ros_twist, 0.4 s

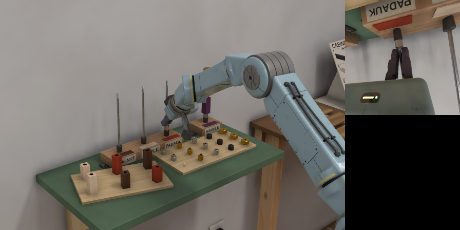R 816 -99 960, 66 0 -75, 0 100 0, 8. Base. Camera -317 831 1598, 70 -60 -39, -64 -77 1

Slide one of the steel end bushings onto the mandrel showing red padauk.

twist: {linear: {x: 0.000, y: 0.002, z: -0.031}, angular: {x: 0.00, y: 0.00, z: 0.00}}
gripper: {position: 0.008}
cmd_vel: {linear: {x: 0.000, y: 0.000}, angular: {z: 0.000}}
